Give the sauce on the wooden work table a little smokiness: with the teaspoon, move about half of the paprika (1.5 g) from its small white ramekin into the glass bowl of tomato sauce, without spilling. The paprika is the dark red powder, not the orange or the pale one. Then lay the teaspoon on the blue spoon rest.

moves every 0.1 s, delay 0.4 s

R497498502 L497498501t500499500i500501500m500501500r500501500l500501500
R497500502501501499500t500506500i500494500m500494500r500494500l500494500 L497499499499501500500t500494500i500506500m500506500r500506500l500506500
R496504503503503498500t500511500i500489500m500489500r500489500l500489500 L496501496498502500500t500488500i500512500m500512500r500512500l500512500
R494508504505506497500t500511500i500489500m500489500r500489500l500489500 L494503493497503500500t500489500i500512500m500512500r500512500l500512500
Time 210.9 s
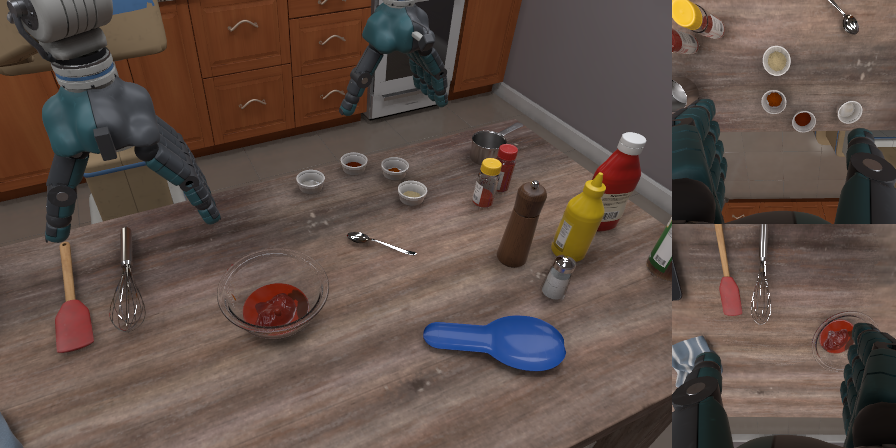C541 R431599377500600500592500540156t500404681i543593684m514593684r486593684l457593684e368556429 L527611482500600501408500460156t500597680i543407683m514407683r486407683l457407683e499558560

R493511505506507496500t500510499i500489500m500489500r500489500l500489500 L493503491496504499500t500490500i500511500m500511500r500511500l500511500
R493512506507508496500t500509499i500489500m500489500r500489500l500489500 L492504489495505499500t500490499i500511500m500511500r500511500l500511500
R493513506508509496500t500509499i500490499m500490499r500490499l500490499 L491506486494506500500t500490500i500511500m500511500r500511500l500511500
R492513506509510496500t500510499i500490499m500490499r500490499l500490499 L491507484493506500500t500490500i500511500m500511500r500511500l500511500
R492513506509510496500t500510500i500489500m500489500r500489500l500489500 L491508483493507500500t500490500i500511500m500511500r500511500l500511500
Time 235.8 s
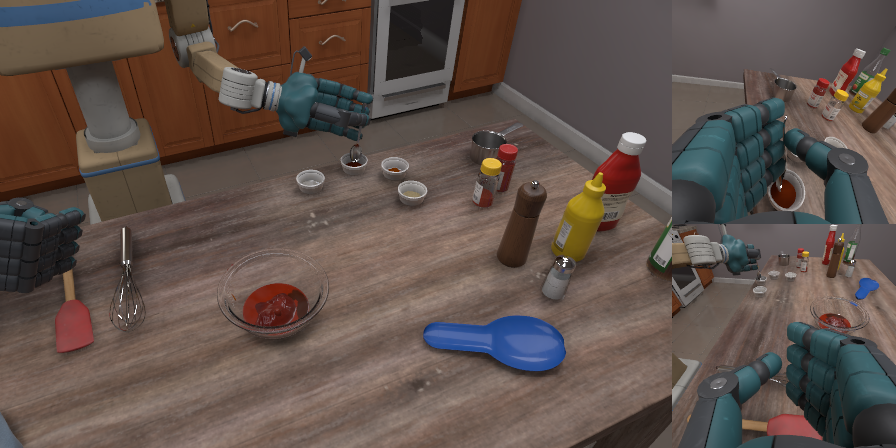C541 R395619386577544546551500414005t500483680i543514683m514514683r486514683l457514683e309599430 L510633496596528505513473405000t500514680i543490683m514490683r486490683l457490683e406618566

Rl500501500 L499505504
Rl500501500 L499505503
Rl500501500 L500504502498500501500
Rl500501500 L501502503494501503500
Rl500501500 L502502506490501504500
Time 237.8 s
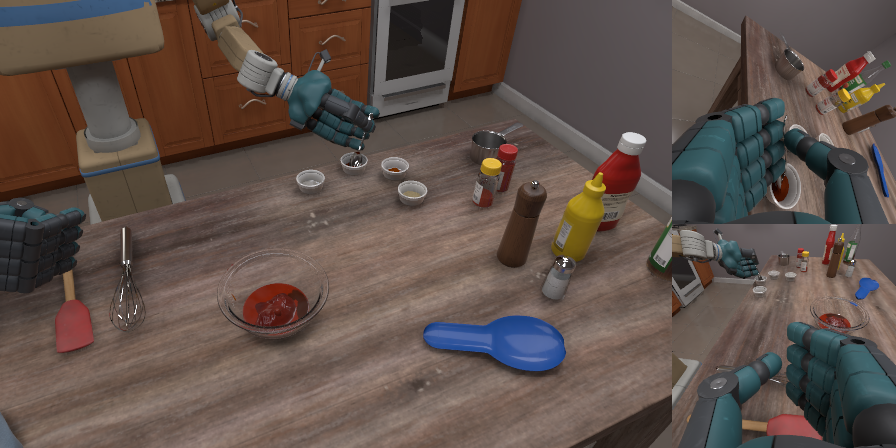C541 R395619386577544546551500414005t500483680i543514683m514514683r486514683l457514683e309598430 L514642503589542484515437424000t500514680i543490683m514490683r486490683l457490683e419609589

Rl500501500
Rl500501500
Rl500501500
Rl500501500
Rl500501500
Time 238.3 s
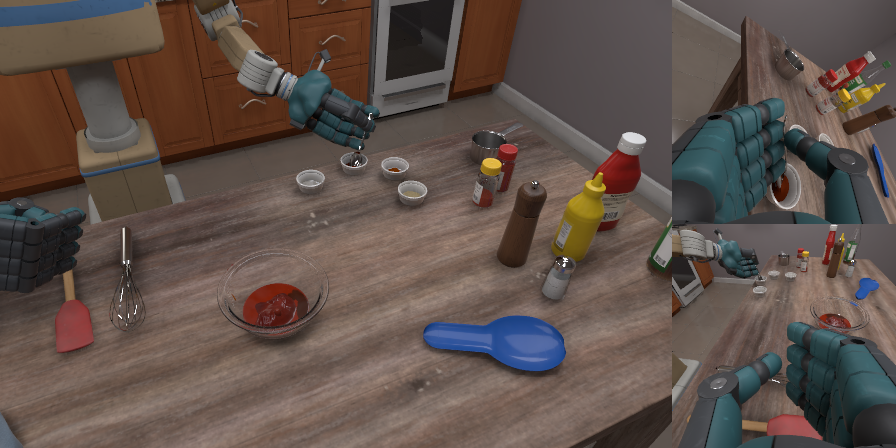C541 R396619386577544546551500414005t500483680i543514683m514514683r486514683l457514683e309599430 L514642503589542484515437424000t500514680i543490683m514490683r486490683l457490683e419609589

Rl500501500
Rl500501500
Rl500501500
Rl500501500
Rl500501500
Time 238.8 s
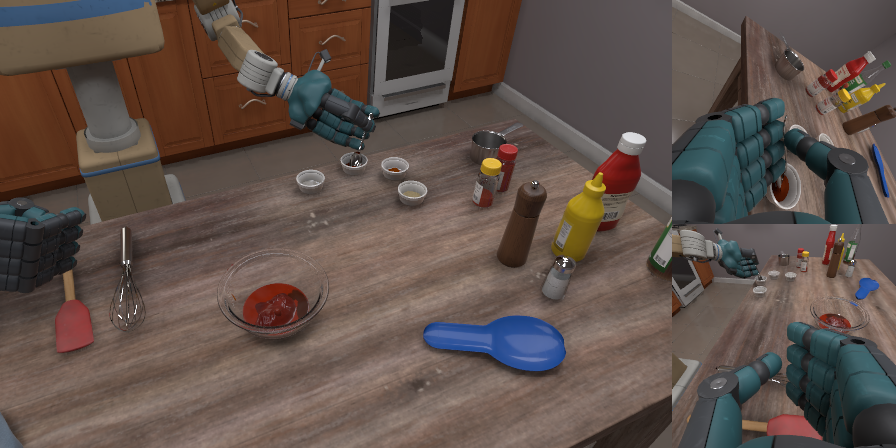C541 R396619386577544546551500414005t500483680i543514683m514514683r486514683l457514683e309598430 L514642503589542484515437424000t500514680i543490683m514490683r486490683l457490683e419609589

Rl500501500
Rl500501500
Rl500501500
Rl500501500
Rl500501500
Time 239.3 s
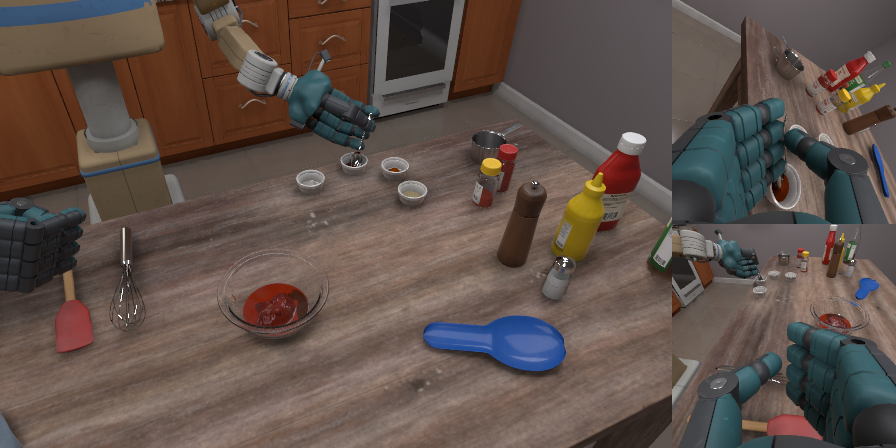C541 R396619386577544546551500414005t500483680i543514683m514514683r486514683l457514683e309598430 L514642503589542484515437424000t500514680i543490683m514490683r486490683l457490683e419609589

Rl500501500
Rl500501500
Rl500501500
Rl500501500 Ll500506497
Rl500501500
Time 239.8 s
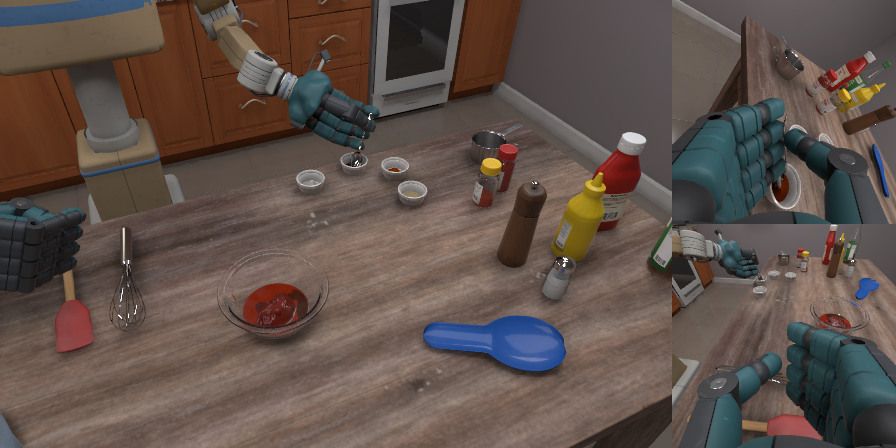C541 R396619386577544546551500414005t500483680i543514683m514514683r486514683l457514683e309598430 L514642503589542484515437424000t500514680i543490683m514490683r486490683l457490683e419609589

Rl500501500
Rl500501500
Rl500501500
Rl500501500
Rl500501500
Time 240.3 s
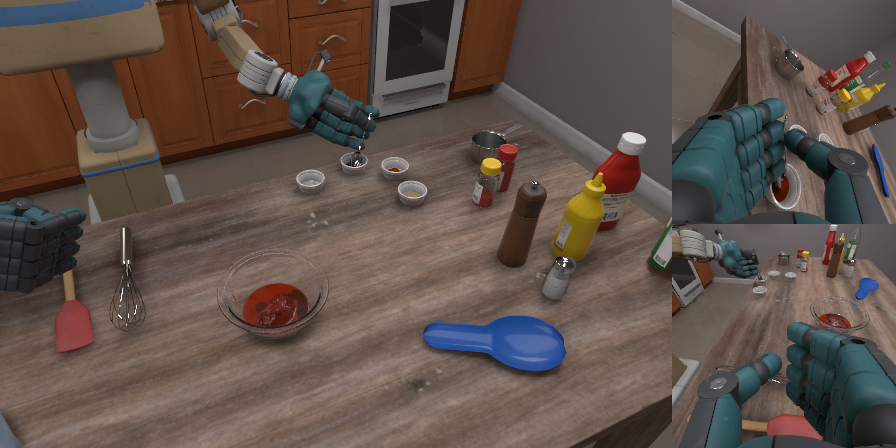C541 R395619386577544546551500414005t500483680i543514683m514514683r486514683l457514683e309598430 L514642503589542484515437424000t500514680i543490683m514490683r486490683l457490683e419609589

Rl500501500
Rl500501500
Rl500501500
Rl500501500
Rl500501500
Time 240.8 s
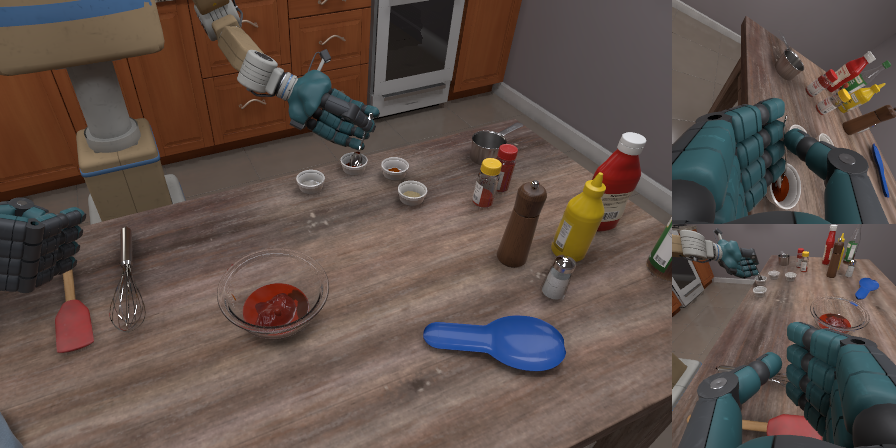C541 R395619386577544546551500414005t500483680i543514683m514514683r486514683l457514683e309598430 L514642503589542484515437424000t500514680i543490683m514490683r486490683l457490683e419609589

Rl500501500
Rl500501500 L499499500499500501500
Rl500501500 L500501500497501502500
Rl500501500 L501500499
Rl500501500 L501499497500501502500
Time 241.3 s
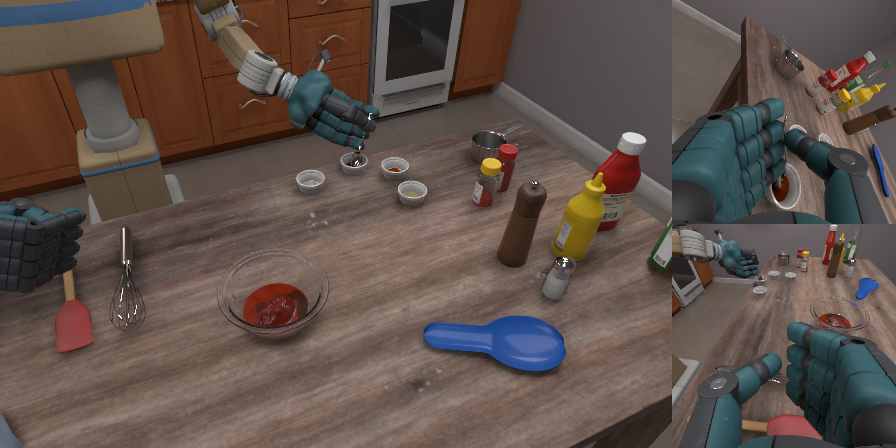C541 R395619386577544546551500414005t500483680i543514683m514514683r486514683l457514683e309598430 L514642503589542484515437424000t500514680i543490683m514490683r486490683l457490683e419609589

Rl500501500 L500497494502502502500
Rl500501500 L500497495502502502500
Rl500501500 L500497497500501501500
Rl500501500 L500498500497501501500
Rl500501500 L499499503494500501500
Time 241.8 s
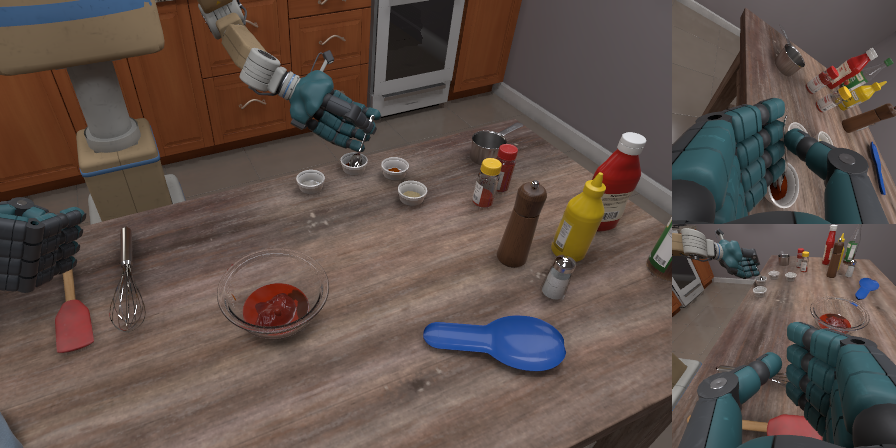C541 R395619386577544546551500414005t500483680i543514683m514514683r486514683l457514683e309598430 L515642501588544481516436425000t500514680i543490683m514490683r486490683l457490683e422608590

Rl500501500 L499499504493500500500
Rl500501500 L499499504493500500500
Rl500501500 L499500504492500501500
Rl500501500 L499501504491500501500
Rl500501500 L500501505491500500500
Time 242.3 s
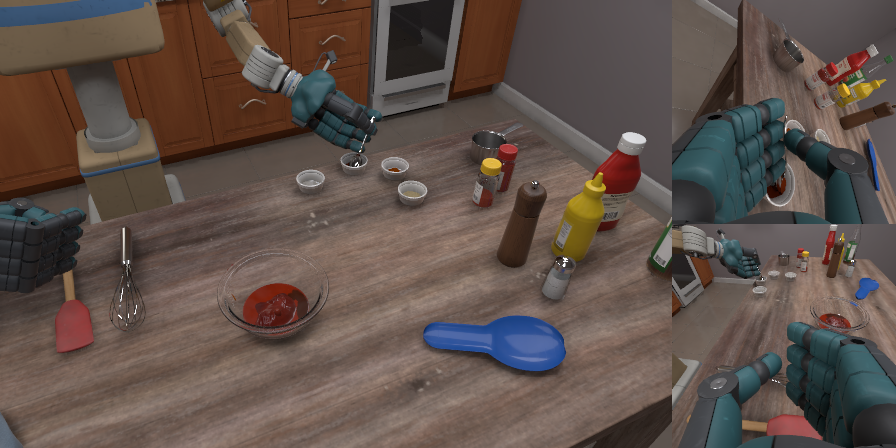C541 R396619386577544546551500414005t500483680i543514683m514514683r486514683l457514683e309599430 L515642501586545478517433428000t500514680i543490683m514490683r486490683l457490683e425607591

Rl500501500 L500501506491500500500
Rl500501500 L499501505491500501500
Rl500501500 L499501506489500501500
Rl500501500 L500503508485500501500
Rl500501500 L500505510483500501500
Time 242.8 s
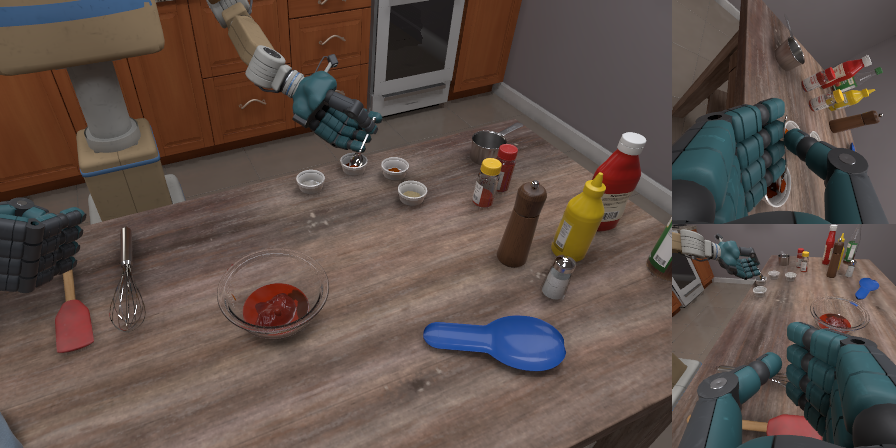C541 R396619386577544546551500414005t500483680i543514683m514514683r486514683l457514683e309598430 L515643503586542471518423439000t500514680i543490683m514490683r486490683l457490683e426603597

Rl500501500 L500505511482500501500
Rl500501500 L500503510483500501500
Rl500501500 L500500508485500501500
Rl500501500 L499499506488500501500
Rl500501500 L498499503491500501500
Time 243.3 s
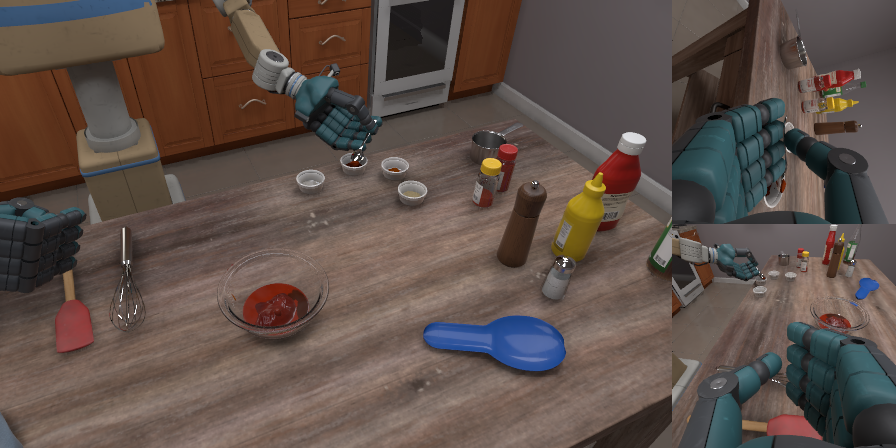C541 R396619386577544546551500414005t500483680i543514683m514514683r486514683l457514683e309598430 L516646506585536461520410461000t500514680i543490683m514490683r486490683l457490683e425598603

Rl500501500 L498498502495500501500
Rl500501500
Rl500501500
Rl500501500 L499499501
Rl500501500
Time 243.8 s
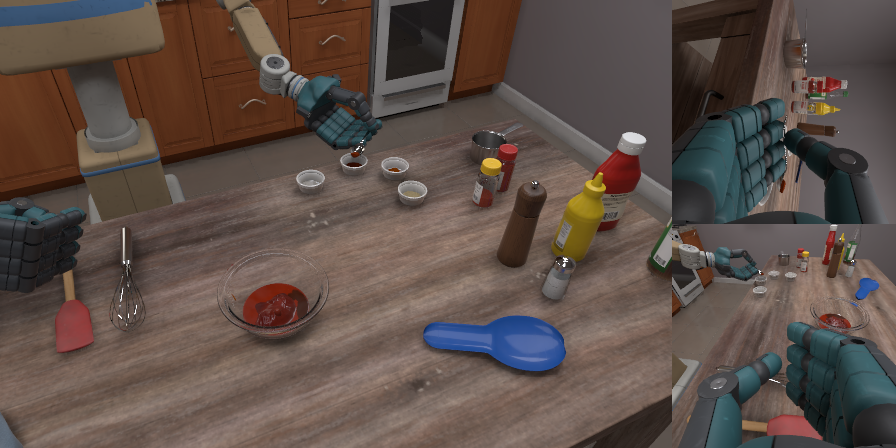C541 R396619386577544546551500414005t500483680i543514683m514514683r486514683l457514683e309598430 L516647509584529453523404482000t500514680i543490683m514490683r486490683l457490683e425594607

Rl500501500
Rl500501500 L499496498499500499500
Rl500501500 L501493492499501499500r500501500l500507497
Rl500501500 L502489484498502499500
Rl500501500 L503485476498502499500
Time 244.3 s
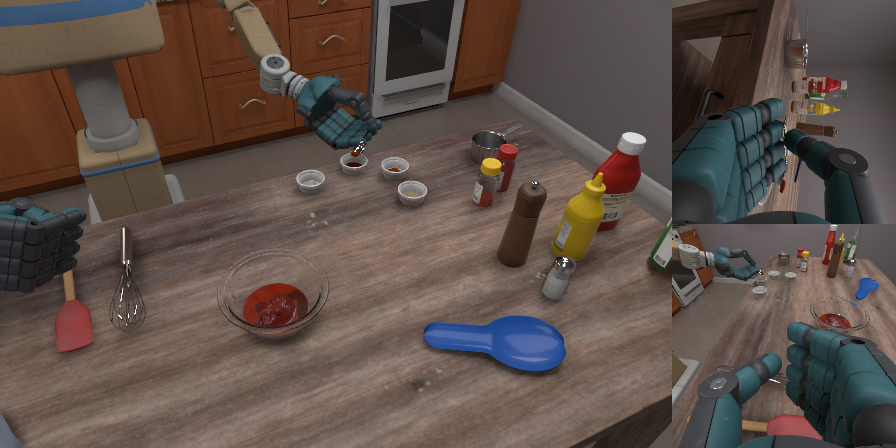C541 R396619386577544546551500414005t500483680i543514683m514514683r486514683l457514683e309598430 L516647509584529453523404482000t500514680i543490683m514490683r486490683l457490683e425594607

Rl500501500 L505482467498503498500
Rl500501500 L506480459497504498500
Rl500501500 L506480453497504499500
Rl500501500 L505482451497504499500
Rl500501500 L504484450498505499500
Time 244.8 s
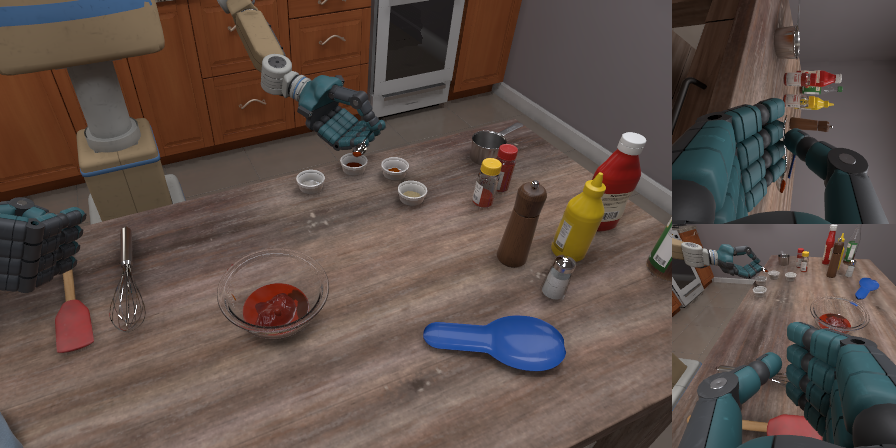C541 R396619386577544546551500414005t500483680i543514683m514514683r486514683l457514683e309598430 L518642501583526450521403484000t500514680i543490683m514490683r486490683l457490683e427596605

Rl500501500 L501486450499506499500
Rl500501500 L498487449499507499500
Rl500501500 L494489450499507499500
Rl500501500 L490489450500507499500
Rl500501500 L486490451501507499500
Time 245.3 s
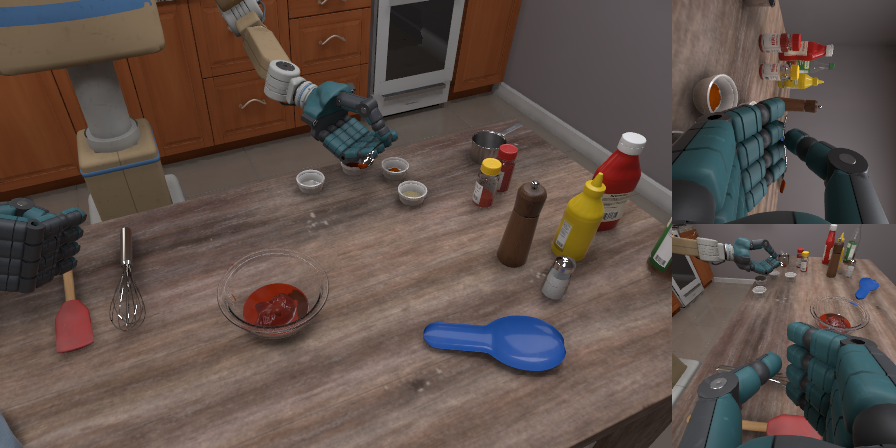C541 R396619386577544546551500414005t500483680i543514683m514514683r486514683l457514683e309599430 L521633474579521443517402487000t500514680i543490683m514490683r486490683l457490683e435606590

Rl500501500 L483491451502507498500
Rl500501500 L479491453503507497500
Rl500501500 L476491454504508495500
Rl500501500 L473491455505509494500
Rl500501500 L474492458507508492500
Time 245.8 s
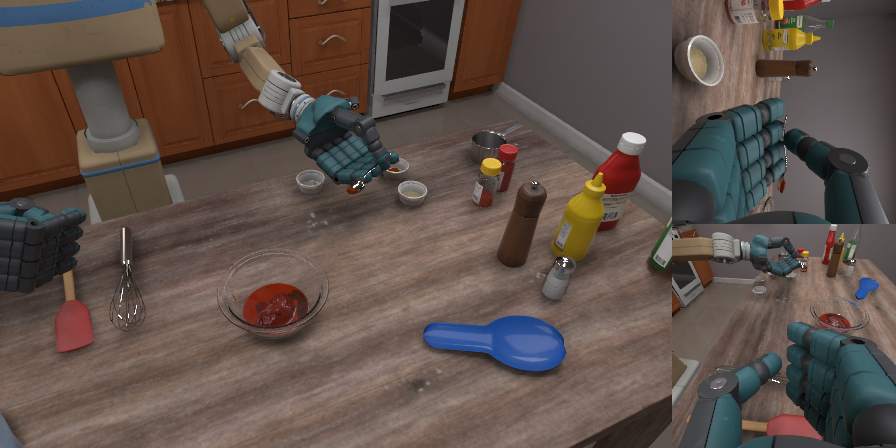C541 R396619386577544546551500414005t500483680i543514683m514514683r486514683l457514683e309599430 L516628446572519434513402485000t500514680i543490683m514490683r486490683l457490683e436615569

Rl500501500 L475492462509508489500
Rl500501500 L478494467511508488500
Rl500501500 L481495472511507487500
Rl500501500 L484495477510507486500
Rl500501500 L487496480510507486500
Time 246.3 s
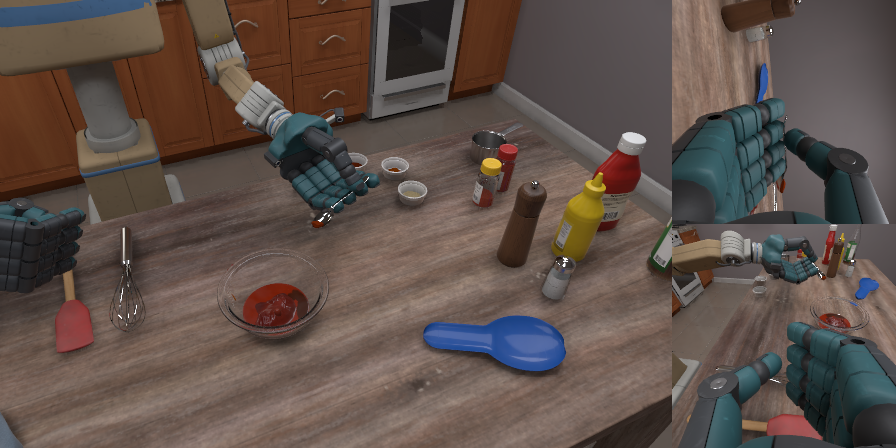C541 R395619386577544546551500414005t500483680i543514683m514514683r486514683l457514683e309599431 L503624421566518427498403475000t500514680i543490683m514490683r486490683l457490683e427621548

Rl500501500 L489496483511506486500
Rl500501500 L490497484511506486500
Rl500501500 L490497485510506486500
Rl500501500 L490497485510506486500
Rl500501500 L490497486510506486500
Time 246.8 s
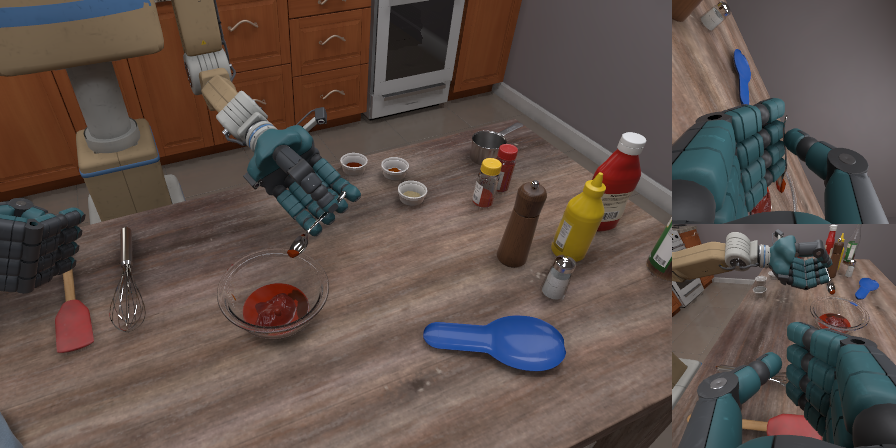C541 R395619386577544546551500414005t500483680i543514683m514514683r486514683l457514683e309599431 L494622407561516422469415458000t500514680i543490683m514490683r486490683l457490683e421622535

Rl500501500 L491497487510506486500
Rl500501500 L492497487510506486500
Rl500501500 L492498487510506486500
Rl500501500 L491498487509506486500
Rl500501500 L491498488509506486500
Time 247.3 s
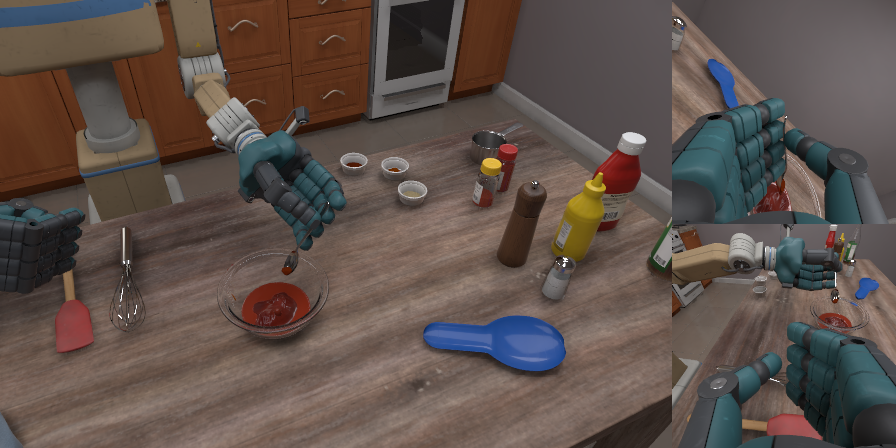C541 R395619386577544546551500414005t500483680i543514683m514514683r486514683l457514683e309599431 L489622398557515419443436448000t500514680i543490683m514490683r486490683l457490683e419621529

Rl500501500 L491498488510507485500
Rl500501500 L490499488510507485500
Rl500501500 L490498489509507486500
Rl500501500 L490498490509506486500
Rl500501500 L490499490509506485500
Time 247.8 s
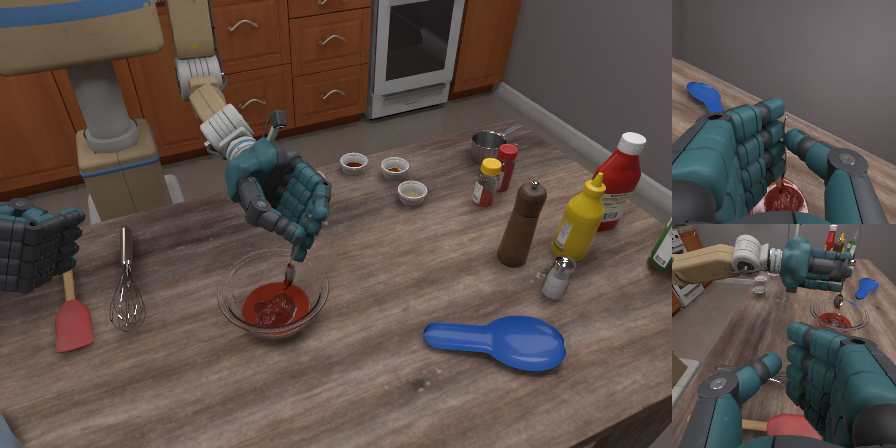C541 R395619386577544546551500414005t500483680i543514683m514514683r486514683l457514683e309599431 L484621390553515416424465446000t500514680i543490683m514490683r486490683l457490683e418621524

Rl500501500 L489500490509506485500
Rl500501500 L490499492508506487500
Rl500501500 L492499494506505490500
Rl500501500 L495499497504503493500
Rl500501500
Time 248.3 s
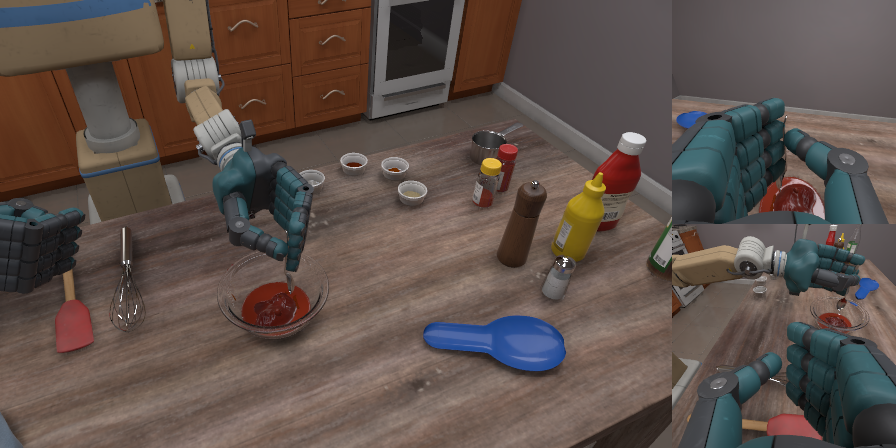C541 R395619386577544546551500414005t500483680i543514683m514514683r486514683l457514683e309599431 L478622383547516413413498452000t500514680i543490683m514490683r486490683l457490683e417620519

Rl500501500
Rl500501500
Rl500501500
Rl500501500
Rl500501500
